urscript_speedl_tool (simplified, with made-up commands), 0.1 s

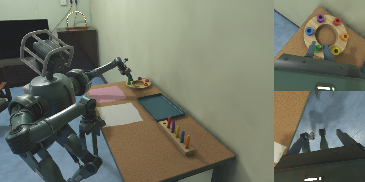R -217 685 859, 0 100 0, -39 0 -92, 110. L -56 715 1795, 43 79 45, 72 0 -70, 27. Base. Camera 1613, 0 43 90, 100 -1 0

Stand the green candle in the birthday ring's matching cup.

right: speedl(in_tool([0.000, 0.000, 0.000, 0.00, 0.00, 0.00]), a=5)
right: rq_move(0)
left: speedl(in_tool([0.000, 0.000, 0.000, 0.00, 0.00, 0.00]), a=5)
left: rq_move(167)
set_base([0.000, 0.000, 0.00])
